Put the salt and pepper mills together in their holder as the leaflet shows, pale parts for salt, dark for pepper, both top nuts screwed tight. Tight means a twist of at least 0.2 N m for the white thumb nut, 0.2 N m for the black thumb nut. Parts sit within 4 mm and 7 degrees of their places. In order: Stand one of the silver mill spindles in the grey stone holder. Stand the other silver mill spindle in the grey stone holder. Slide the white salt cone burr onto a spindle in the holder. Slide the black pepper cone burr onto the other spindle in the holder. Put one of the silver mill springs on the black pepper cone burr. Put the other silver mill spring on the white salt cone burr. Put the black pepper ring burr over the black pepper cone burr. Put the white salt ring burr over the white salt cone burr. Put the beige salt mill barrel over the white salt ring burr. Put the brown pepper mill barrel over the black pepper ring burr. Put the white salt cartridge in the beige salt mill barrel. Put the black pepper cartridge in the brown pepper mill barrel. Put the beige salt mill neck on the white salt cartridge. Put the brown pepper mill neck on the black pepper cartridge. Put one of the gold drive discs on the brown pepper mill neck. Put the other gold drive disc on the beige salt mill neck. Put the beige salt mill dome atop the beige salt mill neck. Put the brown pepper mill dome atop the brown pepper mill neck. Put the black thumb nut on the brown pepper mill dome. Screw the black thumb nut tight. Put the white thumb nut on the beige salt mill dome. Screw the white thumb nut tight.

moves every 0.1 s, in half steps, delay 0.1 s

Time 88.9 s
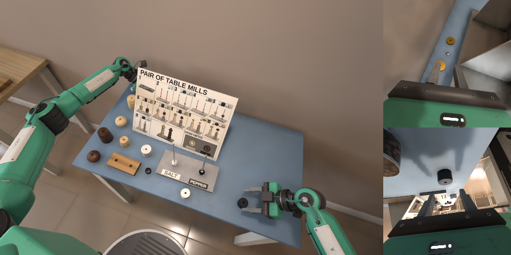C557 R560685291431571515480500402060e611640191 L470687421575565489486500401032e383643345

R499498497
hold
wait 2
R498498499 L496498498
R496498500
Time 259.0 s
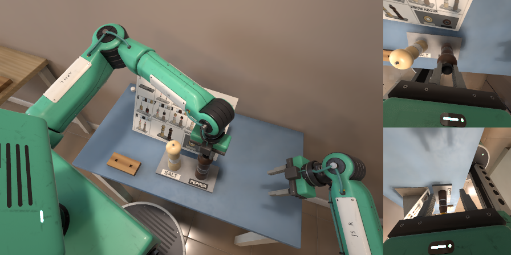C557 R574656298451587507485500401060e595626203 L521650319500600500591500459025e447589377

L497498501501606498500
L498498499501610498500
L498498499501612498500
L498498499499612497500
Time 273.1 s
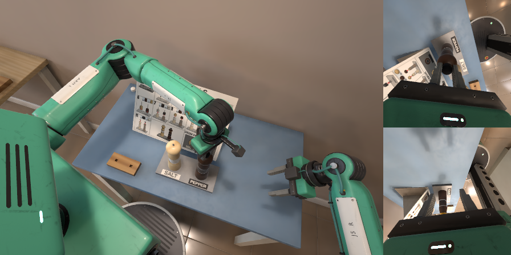C557 R574656297451587507485500401060e595626203 L521650319500600500415500447024e449602379

L497500501501614498500
L497500501501614498500
L497500501501616498500
L497500501501616498500
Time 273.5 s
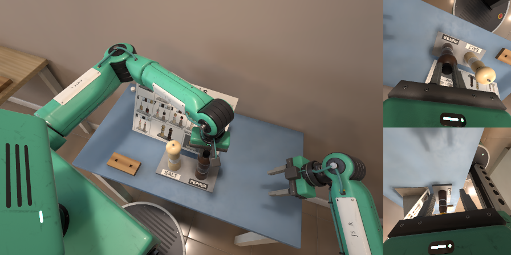C557 R574656298451587507485500401060e595626203 L521650319500600500403500525024e450606379

L498500499501614498500
L498500499501614498500
L497500501501614498500
L497500501500614500500
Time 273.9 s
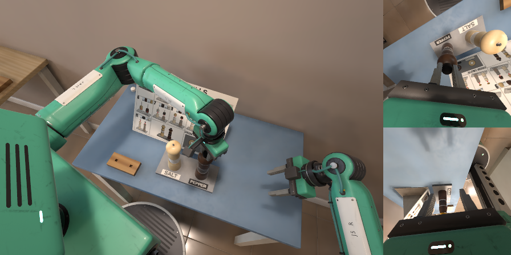C557 R574656298451587507485500401060e595626203 L521650319500600500451500587024e450608379

L496500500501614498500
L496500500501616498500
L496500500501614498500
L497500501500580500500
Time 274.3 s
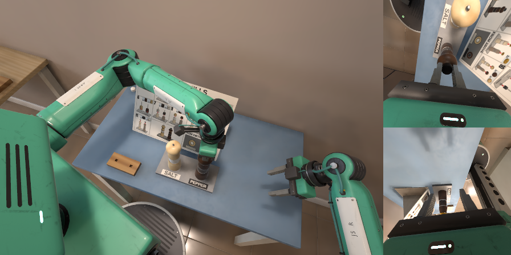C557 R574656298451587507485500401060e595626203 L521650319500600500529500596025e450611379

L497500501500536500500
hold
hold
L498500499500502500515
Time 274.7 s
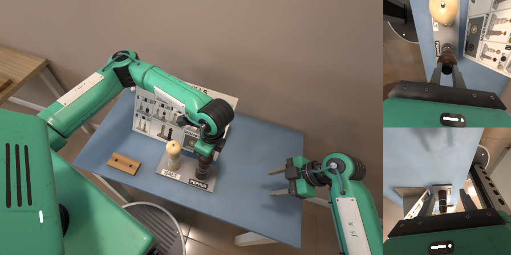C557 R574656298451587507485500401060e595626203 L521650319500600500552500586025e451612379

hold
hold
hold
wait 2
L496498500500462500500
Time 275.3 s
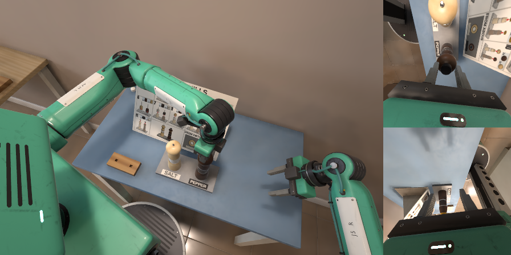C557 R574656298451587507485500401060e595626203 L521650319499600500552500585040e451612379

L496498500500426500503
L498498499500408500500
L498498499500408500495
L498498499499408502500
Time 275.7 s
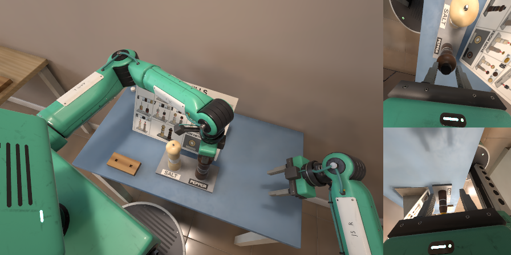C557 R574656298451587507485500401060e595626203 L521650319500600500513500599043e450611379

L496498498499406502500
L496498498500406500500
L496498498500412500500
L497498501500444500500
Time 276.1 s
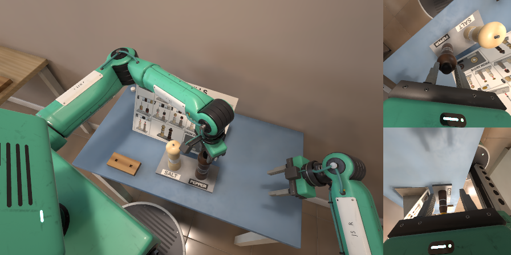C557 R574656298451587507485500401060e595626203 L521650319500600500448500585038e450609379

hold
hold
L496498498500500500472
hold
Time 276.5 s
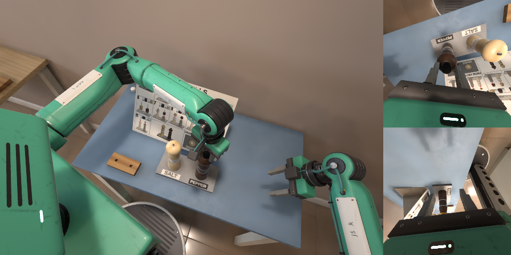C557 R574656298451587507485500401060e595626203 L521650319500600500429500570038e450608380

hold
hold
L498500499500508500500
L498500499500538500500
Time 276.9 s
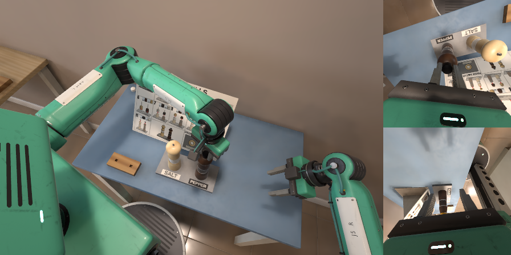C557 R574656298451587507485500401060e595626203 L521650319500600500428500570025e450608380

L497500501501570498500
L496498500499590497500
L496498500500596500500
L496498500500594500500
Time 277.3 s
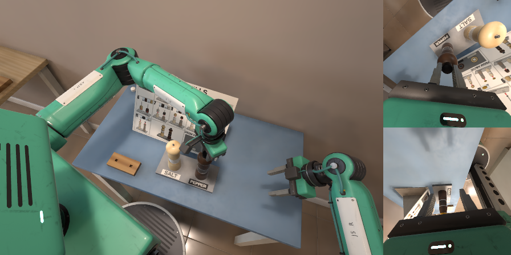C557 R574656297451587507485500401060e595626203 L521650319500600500463500593025e450610380

L496498500501596498500
L496498500501596498500
L497500501501588498500
L498500499500558500500
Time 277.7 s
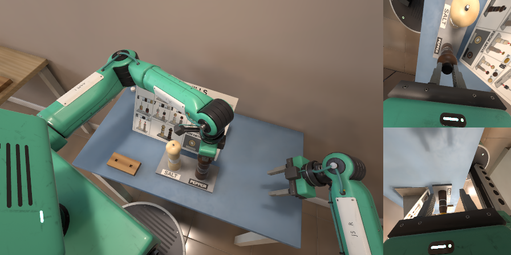C557 R574656298451587507485500401060e595626203 L521650319500600500536500593025e451612379

hold
hold
hold
L497500501501502498515
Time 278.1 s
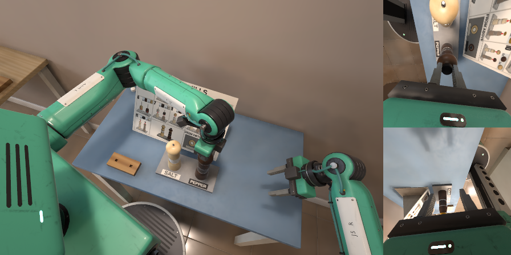C557 R574656298451587507485500401060e595626203 L521650319499600500551500586025e451612379

hold
hold
L496498498
hold
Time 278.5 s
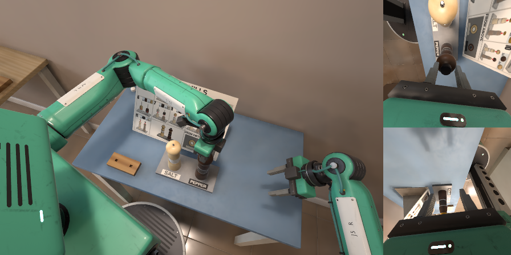C557 R574656298451587507485500401060e595626203 L521651319500600500552500586040e451612379

hold
hold
L498482499
L496466498500500500508
L485462504498494499500
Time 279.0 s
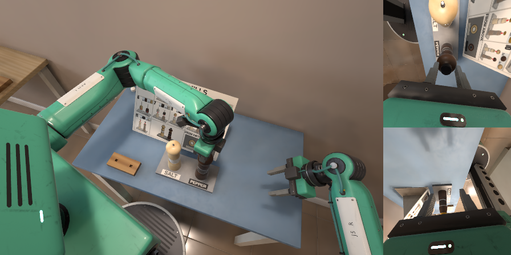C557 R574656298451587507485500401060e595626203 L521650319500600500552500586040e451611379

L469472517498488499500
L442486536499478497500
L419500549501470498500
L407506557499466497500
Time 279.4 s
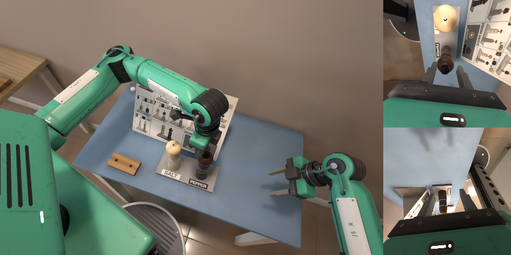C557 R574656297451587507485500401060e595626203 L516644323501600500544500590048e445609383

L404506558498464499500e394506547
L404506558498464499500
L403508560501464498500
L403508560501464498500
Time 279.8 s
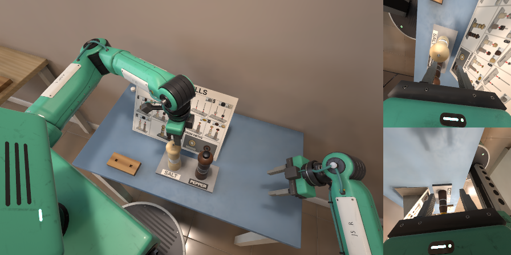C557 R574656298451587507485500401060e595625203 L496645335503600499520500598048e423610393

L403508560500464500500
L405506561500464500500
L406506559501464498500
L407508561501462498500e369510494
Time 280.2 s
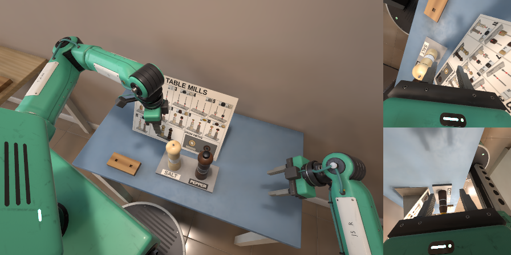C557 R574656298451587507485500401060e595625203 L477647348505600500494500600048e397613397

L408512564501462498500e364508485
L411514568501464498500e371508475
L414516571501464498500
L419520578503462499500
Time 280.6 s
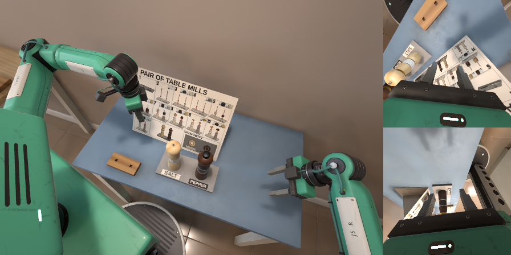C557 R574656298451587507485500401060e595626203 L458650361507600502468500595048e369615394

L427524581503462499500
L434530584503464499500
L439532587501464498500
L447536590503464499500
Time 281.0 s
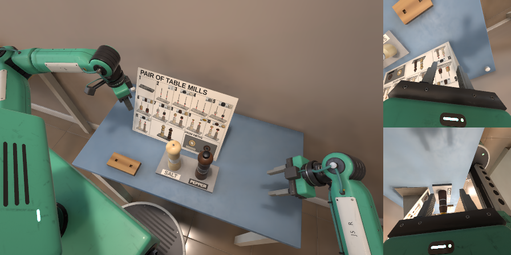C557 R574656298451587507485500401060e595626203 L443655378507600505444500583048e347618385

L454540593503464497500
L464544596503466497500
L471546594503468499500
L480550594503470499500e502506501
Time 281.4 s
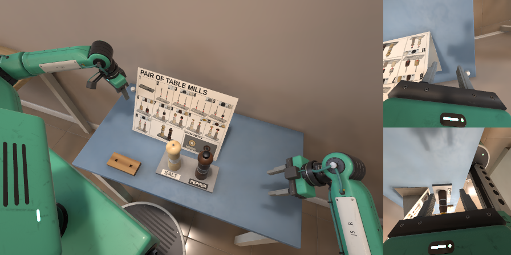C557 R574656298451587507485500401060e595626203 L433665400507599508423501564048e336621378

L487552597504470500500
L494552596504472500500
L500554594503474499500
L502554593503476497500
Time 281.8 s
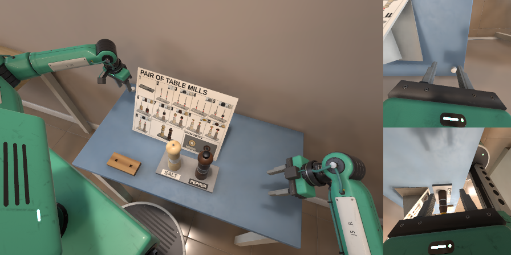C557 R574656298451587507485500401060e595626203 L430676420505599510411500546048e340624380

L506552586503478497500
L506540566503482499500
L505524542503488499500
L503510519
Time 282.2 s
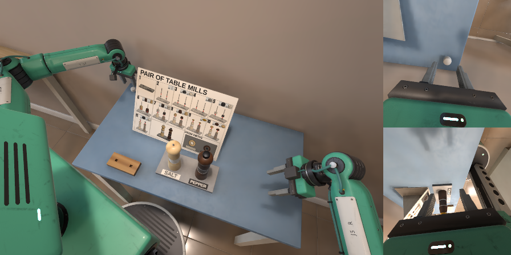C557 R574656298451587507485500401060e595626203 L430685435505599512406500534048e345627383

hold
hold
hold
hold
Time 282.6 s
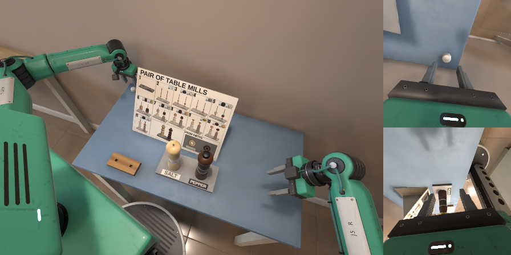C557 R574656298451587507485500401060e595626203 L431687438505599513405500532048e346627383

hold
L503496499
hold
hold
L501498498
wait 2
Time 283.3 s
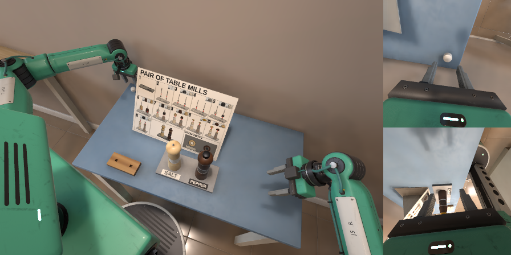C557 R574656298451587507485500401060e595626203 L431686438505599513405500532048e346627384

L499510497
L499524497
L497540497
L497550497
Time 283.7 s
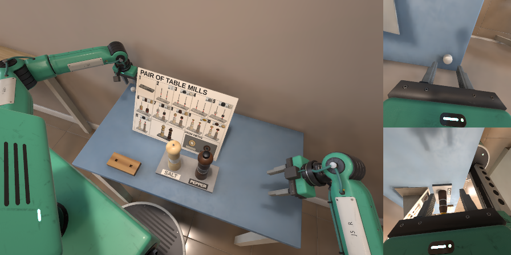C557 R574656298451587507485500401060e595626203 L431690438505599513405500532048e347628384

L499544497
L501530498
L499512497
L499502497
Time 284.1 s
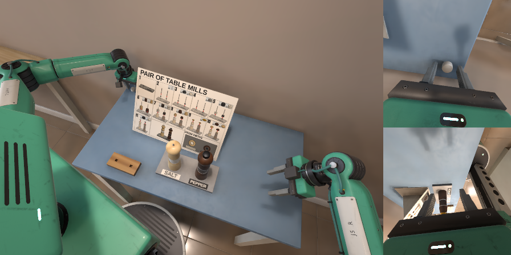C557 R574656298451587507485500401060e595626203 L431698438505599513405500532048e347631384

hold
L498498499500500500462
L498498499
hold
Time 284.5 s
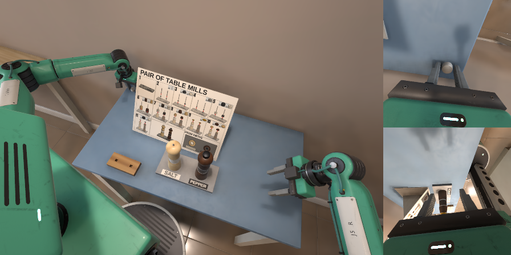C557 R574656298451587507485500401060e595626203 L431698438505599513405500532026e347631384

hold
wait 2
L501482498
L501464494500498500500
L498442475500496500500
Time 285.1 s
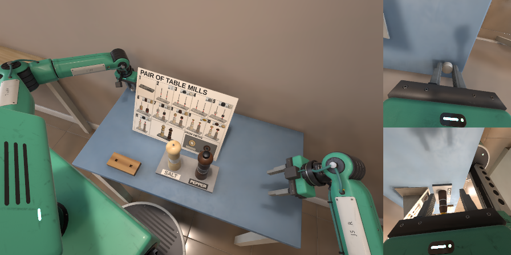C557 R574656298451587507485500401060e595626203 L431696438505599513405500532025e347631384

L497426453500492500500
L495420432500490500500e476472489
L496424421499488502500e476470489
L496428415499486502500
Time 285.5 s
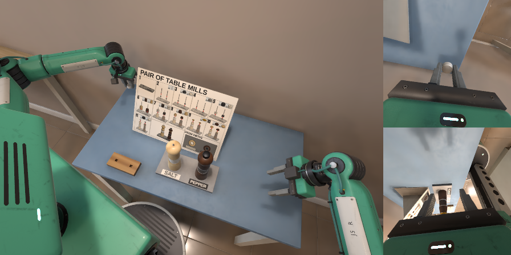C557 R574656298451587507485500401060e595626203 L431682427504599514403500526025e343626382

L499428414499486502500
L504432412498486499500
L514436410498484499500
L525444408498482499500
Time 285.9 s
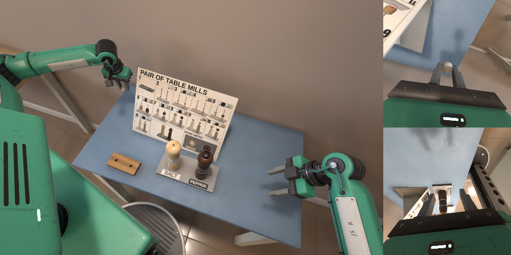C557 R574656298451587507485500401060e595626203 L431668410502599514401500516025e339622380

L537448407499482502500
L546456407499482502500
L553462410500480500500
L559468412498480499500e579486539
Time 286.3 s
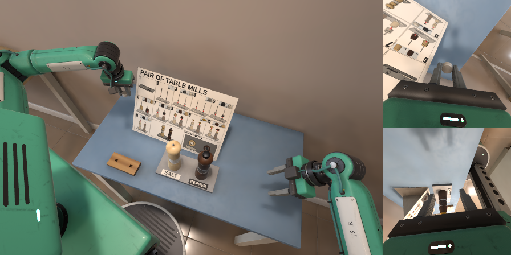C557 R574656298451587507485500401060e595626203 L439657391500599515400500503025e345620384

L563472412498480499500
Re501500503 L567474414498480499500e599472538
L571478415498480499500e606456532
L572480418498480499500e609442525
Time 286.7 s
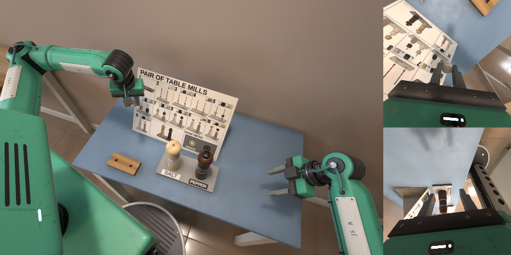C557 R574656298451587507485500401060e595626203 L453652373498599514401500488025e363616392

L573484419498480499500e615448518
L573486419498480499500e620456510
L574488421498480499500e618448500
L576486422498480499500e617450493
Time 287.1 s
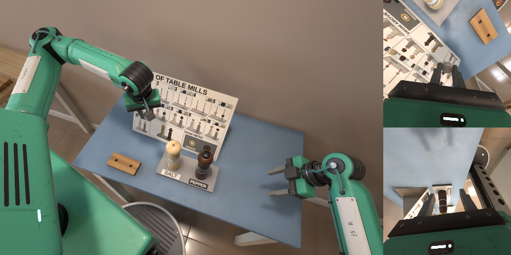C557 R574656298451587507485500401060e595625203 L468649356496599514404499473025e387605396

L574484423501480498500e621460484
L571486424501482498500
L567488429498484499500
L550492446498486499500
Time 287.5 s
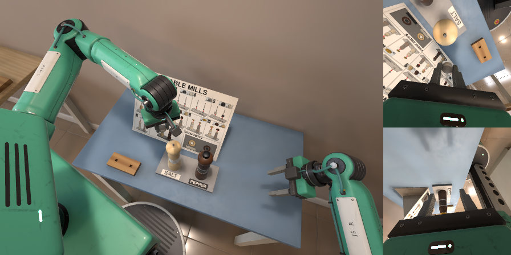C557 R574656297451587507485500401060e595625203 L484646341494599513408500460025e412596393

L533494466498490499500
L512496483
hold
L496498498501500498500
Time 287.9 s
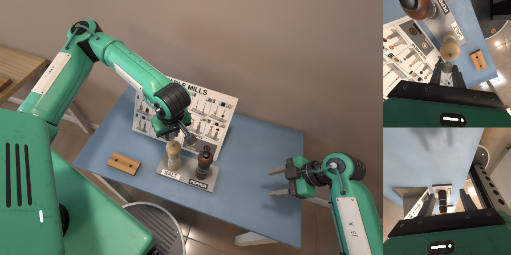C557 R574656298451587507485500401060e595625203 L491646334493599512411499455025e424594390

hold
hold
hold
hold
L496500500
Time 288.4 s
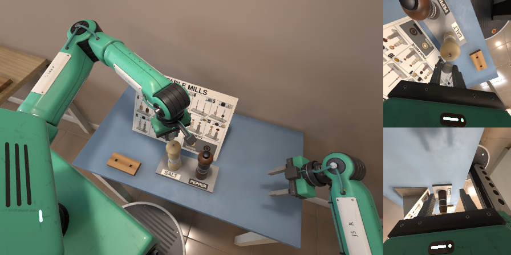C557 R574656298451587507485500401060e595625203 L491646334494599512411500455025e424594390

L495500502
hold
L496498500
hold
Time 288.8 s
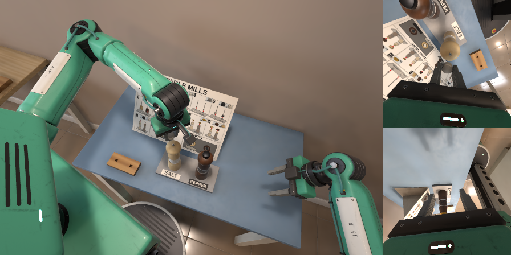C557 R574656298451587507485500401060e595625203 L490646335494599512411500455025e423594390

hold
L503498484
L509500471
L511504470
L509510475
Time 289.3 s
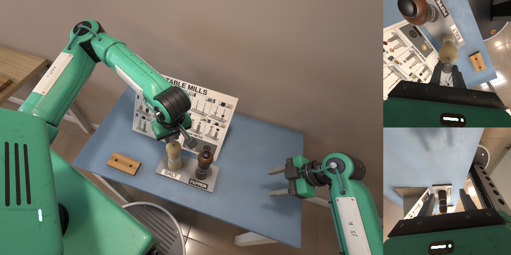C557 R574656298451587507485500401060e595625203 L492646331494599513411500455025e426594389

L502514486
L498514495
L496508500
hold
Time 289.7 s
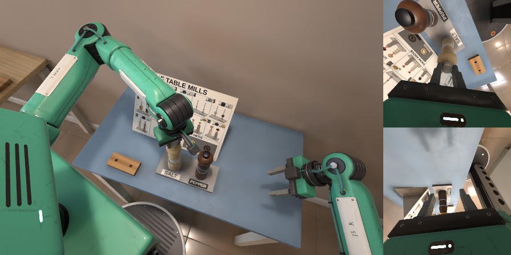C557 R574656298451587507485500401060e595625203 L493649329494599513411500455025e430595388

hold
hold
L497502501500516500500
L497502501500534500500
L497502501500542500500
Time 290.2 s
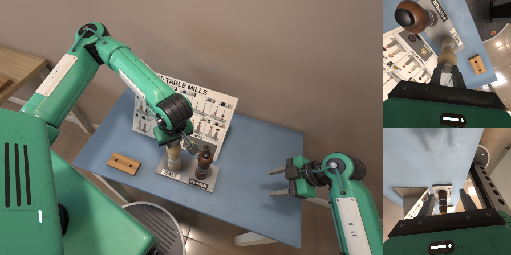C557 R574656298451587507485500401060e595625203 L493649328494599513409500458025e430595388

L497502501500540500500
L498502499500540500500
L498502499500542500500e494504504
L496502498501542498500
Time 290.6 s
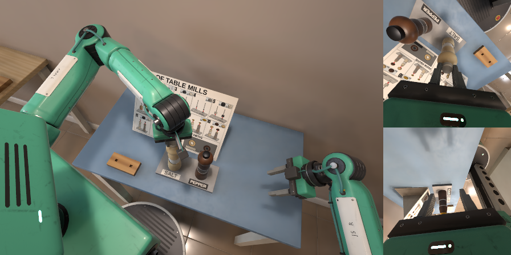C557 R574656298451587507485500401060e595625203 L493649329498599514401500486025e429597389

L496502500501542498500
L497502501500542500500
L497502501500542500500
L497502501500542500500
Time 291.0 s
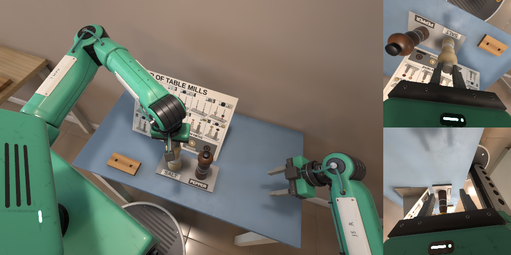C557 R574656298451587507485500401060e595625203 L493649328502599514401500516025e428598389

L497502501501542498500
L498502499501542498500
L498502499501542498500
L498502499500542500500
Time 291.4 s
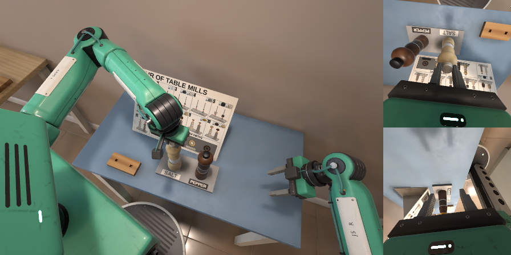C557 R574656298451587507485500401060e595625203 L493649328506599513412500547025e426600390

L497502501498542499500
L497502501499540497500
L496502498501540498500
L498502499501542498500
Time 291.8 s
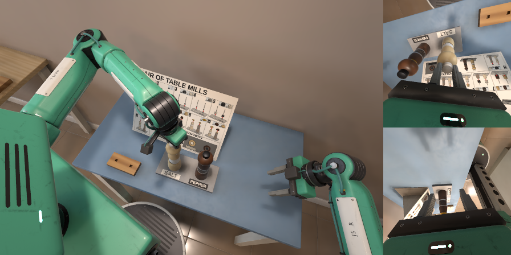C557 R574656298451587507485500401060e595625203 L493649329509599510427500568025e424602391

L498502499500542500500
L497502501498542499500
L497502501498542499500e487512505
L498502499498542499500
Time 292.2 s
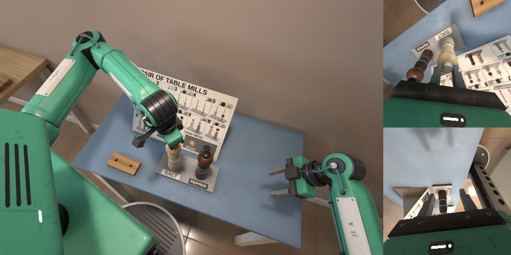C557 R574656298451587507485500401060e595625203 L493649328512599507450500586025e422604392

L498502499501542498500
L498502499501542498500
L498502499500538500515
L498502499500524500513
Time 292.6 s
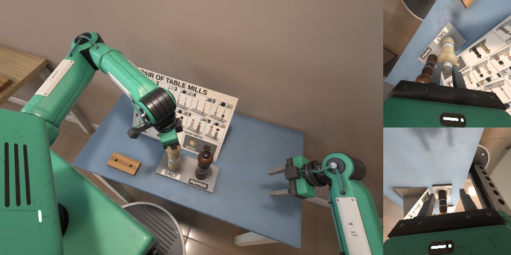C557 R574656298451587507485500401060e595625203 L493649328513599504477500597025e420606393

hold
hold
L496498500500500500500
L496500500499500506500
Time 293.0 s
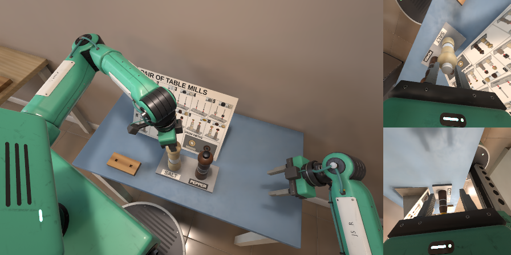C557 R574656298451587507485500401060e595625203 L493649328513599502488500599038e420607393

L496502500498500514500
L498500499496502518500
L498500499496502518500
L496498498500500511500
